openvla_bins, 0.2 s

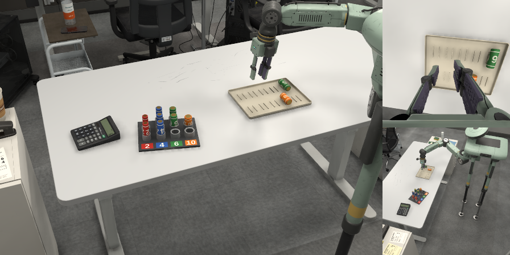R 254 -204 1653, -10 76 64, 89 -22 39, 33. Base. Camera 956, -1 -80 -61

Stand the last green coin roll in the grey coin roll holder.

156 118 149 105 142 120 71 128 128 128
